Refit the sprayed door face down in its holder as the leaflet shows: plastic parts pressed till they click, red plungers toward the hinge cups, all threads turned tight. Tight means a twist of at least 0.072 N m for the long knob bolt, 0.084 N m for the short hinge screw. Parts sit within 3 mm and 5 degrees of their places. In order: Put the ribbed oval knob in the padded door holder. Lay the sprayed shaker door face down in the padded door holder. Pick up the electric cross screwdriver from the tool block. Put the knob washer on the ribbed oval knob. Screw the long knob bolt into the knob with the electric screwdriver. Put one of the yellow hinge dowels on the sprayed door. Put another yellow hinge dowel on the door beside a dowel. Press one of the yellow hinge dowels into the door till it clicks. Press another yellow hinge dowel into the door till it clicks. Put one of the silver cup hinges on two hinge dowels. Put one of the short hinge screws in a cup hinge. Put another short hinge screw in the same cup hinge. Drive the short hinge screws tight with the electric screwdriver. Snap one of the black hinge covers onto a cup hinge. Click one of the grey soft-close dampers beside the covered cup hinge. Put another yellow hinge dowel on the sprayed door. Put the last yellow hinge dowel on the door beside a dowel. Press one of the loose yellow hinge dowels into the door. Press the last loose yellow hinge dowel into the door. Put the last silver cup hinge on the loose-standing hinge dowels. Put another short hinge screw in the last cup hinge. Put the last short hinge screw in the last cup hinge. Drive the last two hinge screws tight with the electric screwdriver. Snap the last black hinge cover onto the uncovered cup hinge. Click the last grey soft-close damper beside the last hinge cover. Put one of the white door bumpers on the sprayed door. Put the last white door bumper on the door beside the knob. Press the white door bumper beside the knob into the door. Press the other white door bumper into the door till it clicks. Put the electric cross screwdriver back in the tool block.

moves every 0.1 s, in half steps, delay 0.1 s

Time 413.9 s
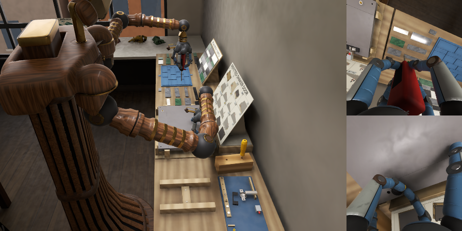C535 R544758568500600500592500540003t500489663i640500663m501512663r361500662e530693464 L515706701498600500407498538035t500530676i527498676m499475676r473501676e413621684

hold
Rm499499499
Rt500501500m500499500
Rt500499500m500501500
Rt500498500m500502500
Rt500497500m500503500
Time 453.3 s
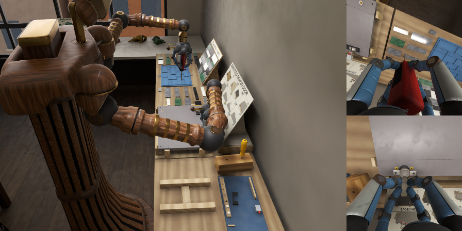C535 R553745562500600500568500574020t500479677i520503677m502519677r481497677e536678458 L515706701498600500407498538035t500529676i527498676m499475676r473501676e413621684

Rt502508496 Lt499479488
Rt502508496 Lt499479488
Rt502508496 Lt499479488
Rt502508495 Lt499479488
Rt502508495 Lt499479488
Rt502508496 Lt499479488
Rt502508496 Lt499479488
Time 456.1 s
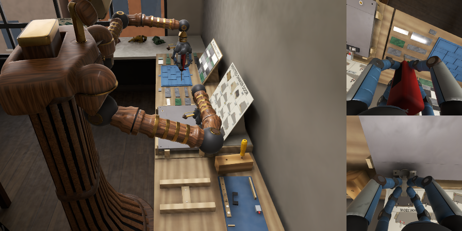C535 R550749562523597501563484576020t500480677i520503677m502519677r481497677e536679456 L515706701498600500407498538035t500529676i527498676m499475676r473501676e413621684

R501500497501500508500t502508496 Lt499479488
R501500497501500508500t502508496 Lt499479488
R501500497498500507500t502509496 Lt499479488r535496476
R501500497498500507500t502509495 Lt499479488
R501502497501500508500t502508495 Lt499479488m500535475
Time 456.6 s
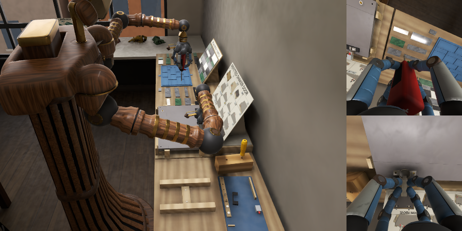C535 R551750562516599500564489576020t500480677i520503677m502519677r481497677e536679456 L515706701498600500407498538035t500529676i527498676m499475676r473501676e413621684

R501502497501500508500t502508495 Lt499479488
R501500497500500506500t502508496 Lt499479488
R501500497500500506500t502508496 Lt499479488m500535476r535497477
R501500497501500508500t502508496 Lt499479488
R501500497501500508500t502508495 Lt499479488
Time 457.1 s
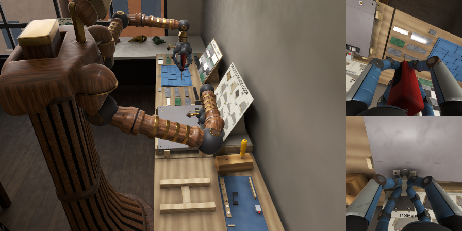C535 R552751562509600500564494576020t500479677i520503677m502519677r481497677e536680457 L515706701498600500407498538035t500529676i527498676m499475676r473501676e413621684

R501502497500500506500t502509495 Lt499479488m500535475
R501502497500500506500t502508496 Lt499479488
R501506497t502508496 Lt499479488
R501512497499500504500t502508496 Lt499479488
R499510496t502509496 Lt499479488
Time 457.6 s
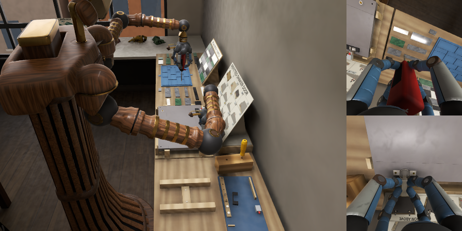C535 R552753562504600500564498576020t500479677i520503677m502519677r481497677e535681457 L515706701498600500407498538035t500529676i527498676m499475676r473501676e413621684

Rt502509496 Lt499479488
Rt502508495 Lt499479488
Rt502508495 Lt499479488
Rt502508495 Lt499479488
Rt502508496 Lt499479488
Rt502508496 Lt499479488
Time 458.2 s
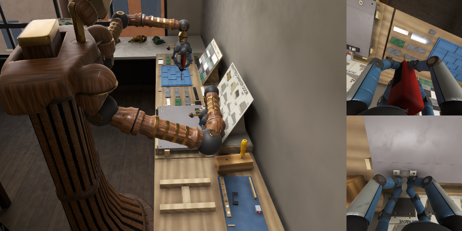C535 R552754562502600500564498576020t500480677i520503677m502519677r481497677e535682458 L515706701498600500407498538035t500529676i527498676m499475676r473501676e413621684

Rt502508496 Lt499479488
Rt502508495 Lt499479488
Rt502508495 Lt499479488
Rt502508496 Lt499479488
Rt501504498i493496496m496494497r506504497 Lt499479488
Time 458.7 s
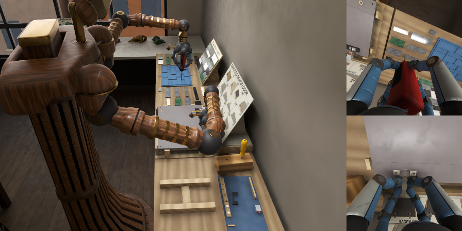C535 R552754562502600500564498576020t500480677i520503677m502519677r481497677e535682458 L515706701498600500407498538035t500529676i527498676m499475676r473501676e413621684

Rt500500501i499500500m500499500r501500500 Lt499479488
Rt500499500i501500500m500501500r499500500 Lt499479488
Rt500498500i502499500m499502500r498501500 Lt499479488
R499500498t500498499m499502499r498501499 Lt499479488
Rt500498500i503498500m499503500r497501500 Lt499479488
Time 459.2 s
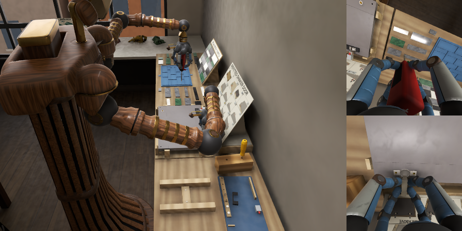C535 R552754562502600500564498576024t500477677i522504678m503521677r479496677e535682458 L515706701498600500407498538035t500529676i527498676m499475676r473501676e413621684

Rt500496500i504499500m499504500r496501500 Lt499479488
Rt500497500i504499500 Lt499479488r535496477
Rt500499500i503499500r497501500 Lt499479488
Rt500499501i503498501m499503501r497502501 Lt499479488
Rt500498501i503498501m498503501r496502501 Lt499480488
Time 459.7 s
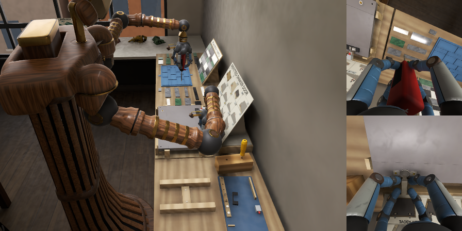C535 R552754562502600500564498576032t500473677i526503677m502525677r475497677e535682458 L515706701498600500407498538035t500529676i527498676m499475676r473501676e413621684

Rt500497501m498503502r497502502 Lt499480488
R497488499m499503501 Lt499480489
R497468499e506482506 Lt499480489
R494454489r499500500e509474497 Lt499480489
R490448476 Lt499480489
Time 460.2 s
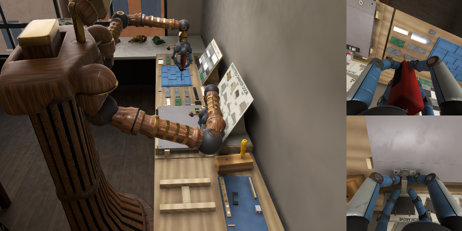C535 R552751562502600500564498576039t500471678i529501678m500529678r471500679e535680458 L515706701498600500407498538035t500529676i527498676m499475676r473500676e413621684

R482456462 Lt499480489
R478472448 Lt499480489
R478486448 Lt499480489
R482492460 Lt499480489
R488496477 Lt499480489
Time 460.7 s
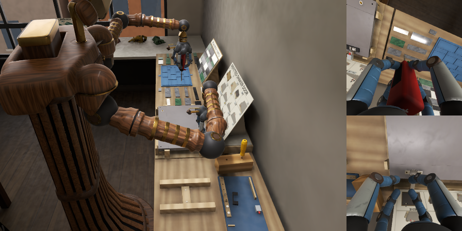C535 R548742552503600501564498576040t500470678i529501678m500530678r470500679e536678447 L515706701498600500407498538035t500529676i527498676m499475676r473500676e413621684

R494498489 Lt499480489
Lt499480489
Lt499480489
Lt499480489
Rt500496502i507499503m500504502r494500502 Lt499480489
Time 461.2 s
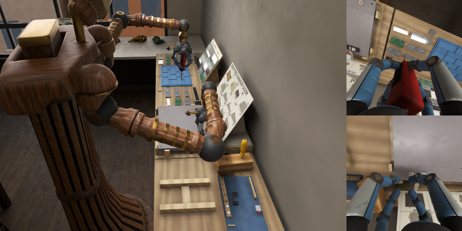C535 R547741549503600500564498576040t500470678i529501678m500530678r470500679e535678445 L515706701498600500407498538035t500529676i527498676m499475676r473500676e413621684

Rt500477507i535499508m500523507r471500508 Lt499480489
Rt500454507i578500501m500551507r428500502 Lt499480489
Rt500440501i597500482m500567500r406500485 Lt499480489
Rt500448494i569500478m500556493r418500471 Lt499480489
Rt500467493i534500482 Lt499480489
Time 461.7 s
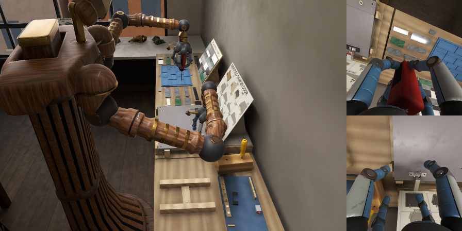C535 R547741549502600500564498576135t500423686i604500683m500578687r402500684e535678445 L515706701498600500407498538035t500529676i527498676m499475676r473500676e413621684

Rt500484495i514500490 Lt499480489
Ri512500490r493500494 Lt499480489
Lt499480489
Rt500501500 Lt499480489
R497496499 Lt499480489
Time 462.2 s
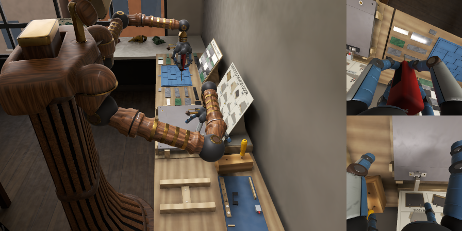C535 R547741549502600500564498576195t500389679i643500659m500610679r355500658e535678445 L515706701498600500407498538035t500529676i527498676m499475676r473500676e413621684

R497492499 Lt499480489
R499486496i501500500e504490505 Lt499480489
R499484496e506486504 Lt499480489
R497482497 Lt499480489
R497480499 Lt499480489
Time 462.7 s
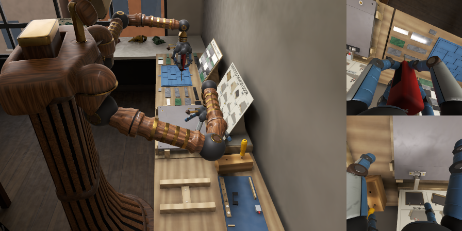C535 R547739549503600500564498576195t500390679i647500657m500610679r354500658e536677445 L515706701498600500407498538035t500529676i527498676m499475676r473500676e413621684

R499478498 Lt499480489
R499478496 Lt499480489
R497478497t500506500m500494500 Lt499480489
R499476496t500512500m500489500
R501482491500502500500t500512500m500488500
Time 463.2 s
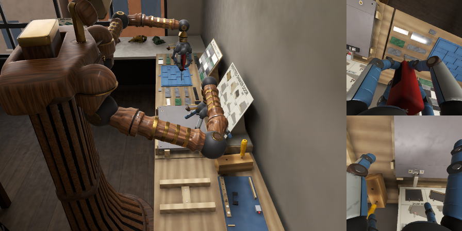C535 R547734549503600500564498576195t500392679i646500657m500608679r354500658e537674445 L515706701498600500407498538035t500529676i527498676m499475676r473500676e413621684

R503496480t500509500m500489500
R505506471500504500500t500506500m500489500
R506508468500506500500t500504500m500489500
R506506468500506500500t500505500m500489500e496500478
R508506468500506500500t500507500m500489500
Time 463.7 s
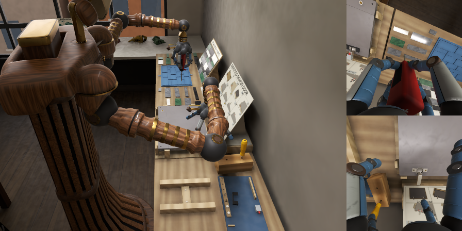C535 R548733544503600500567498574161t500408679i646500657m500588679r354500658e536675440 L515706701498600500407498538035t500529676i527498676m499475676r473500676e413621684

R506506468500506500500t500508500m500489500
R506508468501506502500t500508500m500489500
R506508468501506502500t500508500m500488500
R506506468500508500500t500508500m500488500
R506506468500508500500t500508500m500488500
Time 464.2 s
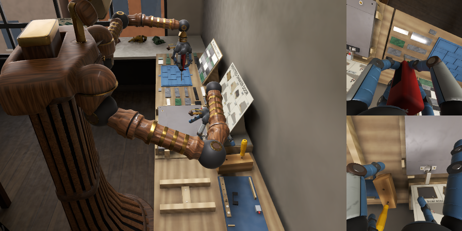C535 R550735536502600500571499570132t500420679i646500657m500571679r354500658e534676433 L515706701498600500407498538035t500529676i527498676m499475676r473501676e413621684

R506506468500506500500t500508500m500488500
R508508468500506500500t500509500m500488500
R508508468500506500500t500511500m500487500e493502479
R506506468500506500500t500512500m500487497e495496479
R506504468500506500500t500512500m500487492e493502481
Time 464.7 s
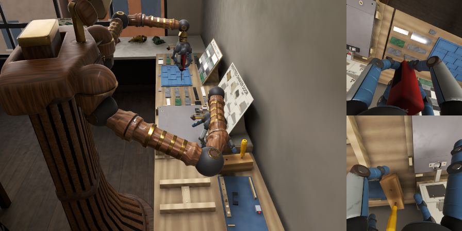C535 R553738528502600500575499566098t500434679i646500657m500552679r354500658e531678425 L515706701498600500407498538035t500529676i527498676m499475676r473501676e413621684

R506506468500506500500t500513500m500489489e491506482
R506508468500506500500t500513498m500489487
R508508468500506500500t500513493m500489492
R506506468501506502500t500512489m500489496
R506506468501506502500t500510488m500490499
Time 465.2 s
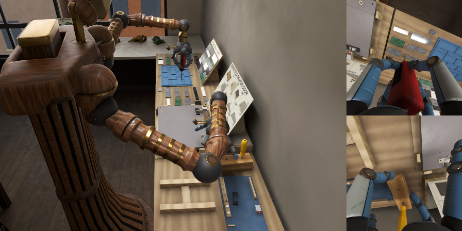C535 R555740520502600500579499561057t500456676i646500657m500533664r354500658e529679418 L515706701498600500407498538035t500529676i527498676m499475676r473501676e413621684

R506506468500506500500t500511491m500492499
R506506468500506500500t500509495m500494499
R506506468500506500500t500507498m500495500
R508508468500508500500t500505499
R508508468498508501500t500504500e492500484
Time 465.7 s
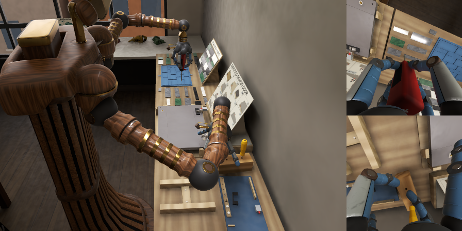C535 R557742512501600501583499556029t500472663i646500657m500521663r354500658e525681412 L515706701498600500407498538035t500529676i527498676m499475676r473501676e413621684

R506506468498506501500t500504500e494496483
R506506468500506500500t500505500
R506506468500506500500t500505500
R508506468500506500500t500501499m500497498
R506508468500506500500t500503497i497500502m500493495r504500504
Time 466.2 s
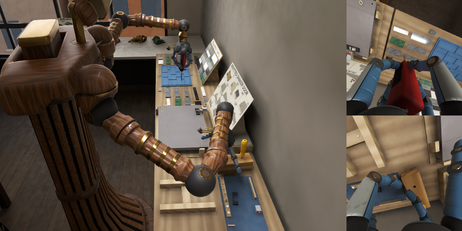C535 R559744503500600500586500551019t500480663i646500657m500519663r354500658e522682406 L515706701498600500407498538035t500529676i527498676m499475676r473501676e413621684

R506508468500506500500t500501500i499500500m499500500r499500500 Lt499480489i470496482r535497477
R506508468500506500500i502500498m500502502
R506508468500506500500t500500502i505500496r499500499
R506512470500506500500m500502501e492500488
R506516475500506500500r499500499
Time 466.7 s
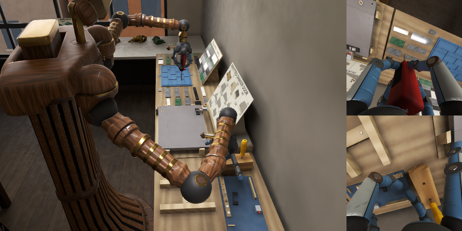C535 R562746495500600500589500546016t500481663i643500660m500517663r355500658e518684400 L515706701498600500407498538035t500529676i527498676m499475676r473501676e413621684

R503520480r498500498
R499524485
R499526490
R500524494
R501522496
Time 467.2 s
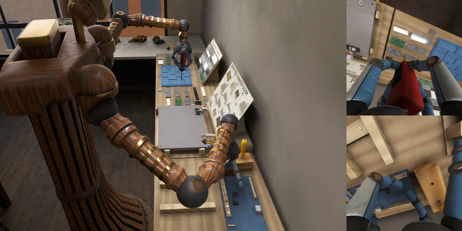C535 R563753491500600500590500544017t500481663i646500658m500518663r356500659e515686398 L515706701498600500407498538035t500529676i527498676m499475676r473501676e413621684

R499522496
R499520496
R499516496
R499514496
R499514496
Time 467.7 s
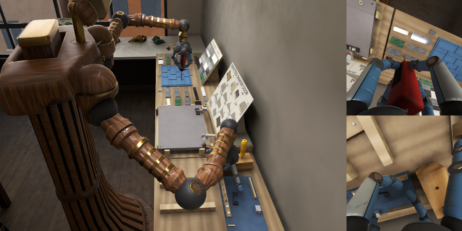C535 R563759490500600500590500544017t500481663i646500658m500518663r356500659e513689398 L515706701498600500407498538035t500529676i527498676m499475676r473501676e413621684

R499512496
R497510499e504498505
R497508499
R499504498
R499502496
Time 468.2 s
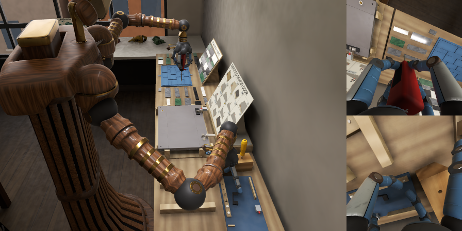C535 R563762490500600500590500544017t500481663i646500658m500518663r356500659e513690398 L515706701498600500407498538035t500529676i527498676m499475676r473501676e413621684

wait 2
R497500499
Lt499480489m500536474r535496477
Lt499480489
Lt499480489m500536475
Lt499480489m500535475
Lt499480489
Lt499480489
Lt499480489m500536474
Lt499480489
Lt499480489
R499506496 Lt499480489
R499522496 Lt499480489
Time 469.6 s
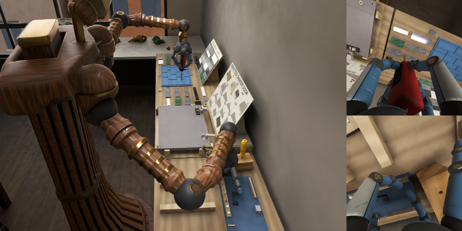C535 R563763490500600500590500544017t500481663i646500658m500518663r356500659e513690398 L515706701498600500407498538035t500529676i527498676m499475676r473500676e413621684

R497530497 Lt499480489
R497524497 Lt499480489
R499518496 Lt499480489
R499516496 Lt499480489
R497512499 Lt499480489
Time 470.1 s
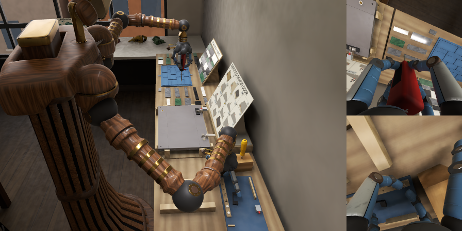C535 R563769490500600500590500544017t500481663i646500658m500518663r356500659e511693399 L515706701498600500407498538035t500529676i527498676m499475676r473500676e413621684

R497504499 Lt499480489
Lt499480489
Rt500503500m500497500r498500498 Lt499480489
Rt500505500m500495500 Lt499481489
Rt500505500m500495500 Lt499481489
Rt500505500m500495500 Lt499480489
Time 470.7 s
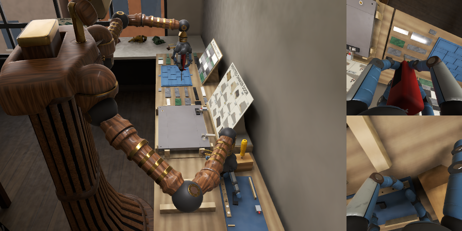C535 R563770490500600500590500544012t500484663i646500658m500516663r357500660e511694399 L515706701498600500407498538035t500529676i527498676m499475676r473501676e413621684

Rt500505500m500495500 Lt499480489
Rt500505500m500495500 Lt499481489
Rt500505500m500494500 Lt499481489
Rt500501499i499500501m500498498r498500498 Lt499481489
Ri498500502r499500499 Lt499480489
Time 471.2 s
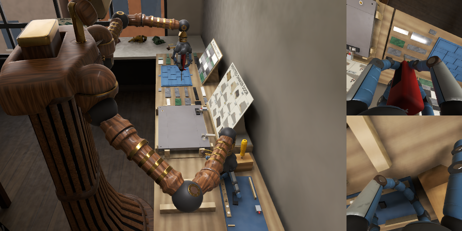C535 R563770490500600500590500544001t500490664i646500658m500511665r357500660e511694399 L515706701498600500407498538035t500529676i527498676m499475676r473501676e413621684

Ri497500502r500500499 Lt499481489
Rt500501498i497500502 Lt499481489
Rt500501499i499500501r499500499 Lt499481489
Rt500501500i501500499m500499500 Lt499481489
Rt500499500i502500499m500501500 Lt499481489
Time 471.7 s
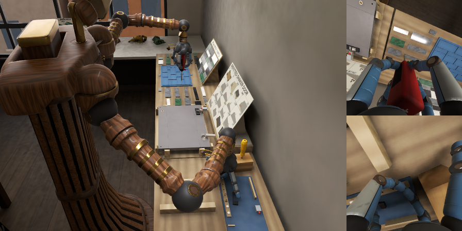C535 R563770490500600500590500544002t500490663i643500660m500511663r362500664e511694399 L515706701498600500407498538035t500529676i527498676m499475676r473501676e413621684

Rm500502500 Lt499481489
Rt500497500m500503500 Lt499481489
Rt500493500m500506500r495500496 Lt499481489
Rt500493500i503500497m500506500 Lt499481489
Ri504500497r495500495 Lt499481489
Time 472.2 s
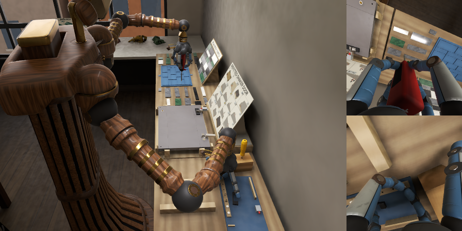C535 R563770490500600500590500544009t500486663i642500661m500514663r361500663e511694399 L515706701498600500407498538035t500529676i527498676m499475676r473501676e413621684

Ri504500496m500502500r496500496 Lt499481489
Ri503500497r496500496 Lt499481489
Rr495500496 Lt499481489
Lt499481489
R499502496r496500496 Lt499481489
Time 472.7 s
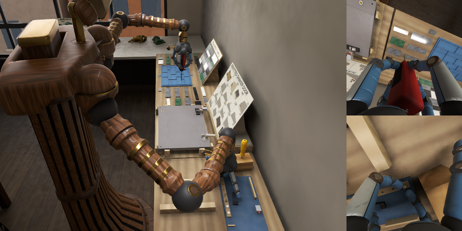C535 R563770490500600500590500544017t500481663i646500658m500518663r358500661e511694399 L515706701498600500407498538035t500529676i527498676m499475676r473501676e413621684

Lt499481489
Rr499500499 Lt499481489
R497498499t500503500m500497500 Lt499481489
Rt500505500m500494500 Lt499481489
Rt500506500 Lt499481489
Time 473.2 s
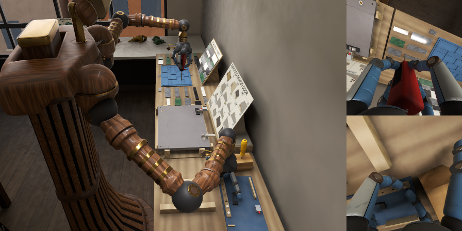C535 R563771490500600500590500544016t500482663i646500658m500518663r354500657e511694399 L515706701498600500407498538035t500529676i527498676m499475676r473501676e413621684

Rt500506499m500494499 Lt499481489
Rt500505499m500494499 Lt499481489
Rt500505500m500495500 Lt499481489
Rt500500499i499500501m500498498r502500501 Lt499481489
Ri497500503r504500503 Lt499481489
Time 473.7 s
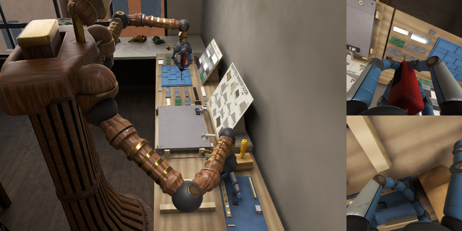C535 R563770490500600500590500544002t500490664i646500658m500511664r354500657e511694399 L515706701498600500407498538035t500529676i527498676m499475676r473501676e413621684

Ri495500504r504500504 Lt499481489
Rm500500499r503500503 Lt499481489
Rt500501500r504500503 Lt499481490
Ri499500501r502500501 Lt499481490
Ri499500501r501500501 Lt499481489
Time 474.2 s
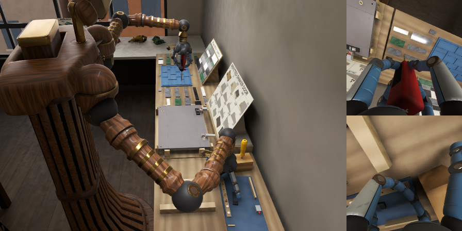C535 R563771490500600500590500544002t500489662i640500662m500511662r360500662e511694399 L515706701498600500407498538035t500529676i527498676m499475676r473501676e413621684

Lt499481490
Lt499481490
Rt500499500i501500499m500501500 Lt499481490
Rt500498500 Lt499481490
Rt500497500m500503500 Lt499481490
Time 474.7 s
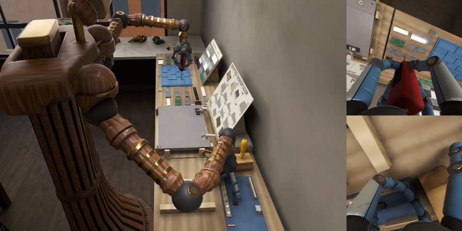C535 R563771490500600500590500544002t500489662i640500663m500511662r360500663e511694399 L515706701498600500407498538035t500529676i527498676m499475676r473501676e413621684

Rt500495500i503500498m500505500r497500497 Lt499480490
Ri504500497r496500496 Lt499480490
Ri503500497r495500496 Lt499480489
Rm500501501r496500497
R499498498i504500497r498500498
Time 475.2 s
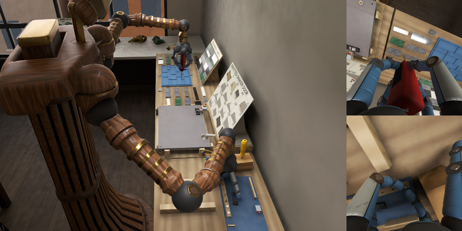C535 R563771490500600500590500544013t500484663i643500660m500516662r356500659e511694399 L515706701498600500407498538035t500529677i527498676m499475676r473501676e413621684

Ri505500496
Rr499500499
Rt500502501m500497500r497500497
Rt500505501m500495500
Rt500505500m500495500
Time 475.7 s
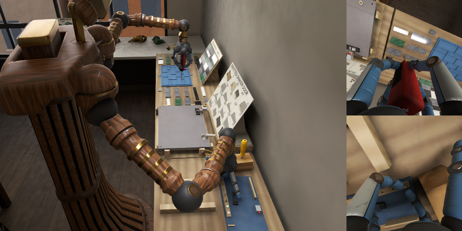C535 R563771490500600500590500544012t500484663i646500658m500516663r357500661e511694399 L515706701498600500407498538035t500529676i527498676m499475676r473501676e413621684

Rt500506500m500494500
Rt500505500m500494500
Rt500500499m500498498
Rt500500498i498500501m500498497r497500498
Ri497500502r498500498
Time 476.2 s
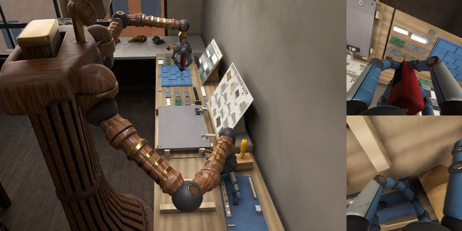C535 R563770490500600500590500544001t500490664i646500658m500511664r358500661e511694399 L515706701498600500407498538035t500529676i527498676m499475676r473501676e413621684

Ri496500504m500499499r499500499
Ri496500503r502500501
Rr504500503
hold
hold
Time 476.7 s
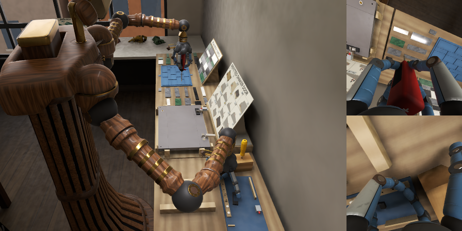C535 R563771490500600500590500544002t500489663i639500663m500511663r360500663e511694399 L515706701498600500407498538035t500529676i527498676m499475676r473501676e413621684

hold
R499498496
hold
R497498499
R497498499
hold
Lt499480489i470497483r535495478
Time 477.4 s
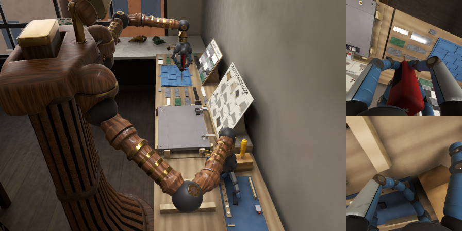C535 R563770490500600500590500544002t500489663i639500662m500511663r361500663e511694399 L515706701498600500407498538035t500529676i527498676m499475676r473501676e413621684

hold
hold
Rm500499500
Rm500499500
Rt500499500m500501500
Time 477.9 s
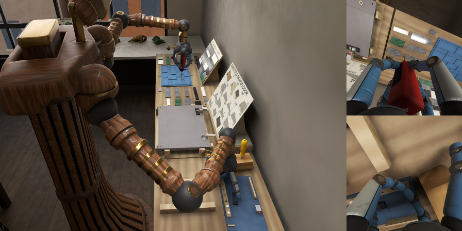C535 R563770490500600500590500544002t500489663i639500662m500511663r361500663e511694399 L515706701498600500407498538035t500529676i528498677m499475676r473500676e413621684

Rt500498500m500502500
Rt500497500m500503500
Rt500495500i503500498m500505500r497500498
Ri505500497r495500496
Ri505500496m500503500
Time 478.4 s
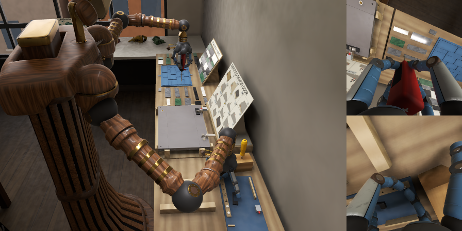C535 R563770490500600500590500544010t500485663i642500661m500514663r358500661e511694399 L515706701498600500407498538035t500529676i528498677m499475676r473500676e413621684

Rr497500497
Rr498500498
Ri501500499
Rr499500499
Rt500505500m500495500
hold
Rt500505500m500495500
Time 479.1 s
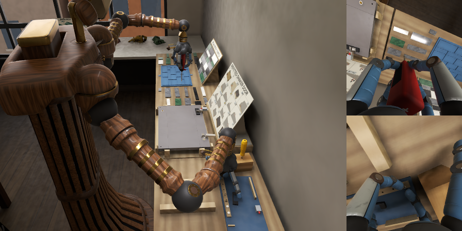C535 R563770490500600500590500544011t500484663i645500658m500515663r354500658e511694399 L515706701498600500407498538035t500529676i528498677m499475676r473500676e413621684

Rt500505500m500495500
Rt500505500m500495500
Rt500500499m500499499 Lt499480488i470496481r534496478
Rt500501498i498500502m500497497r502500502
Ri496500503r504500504
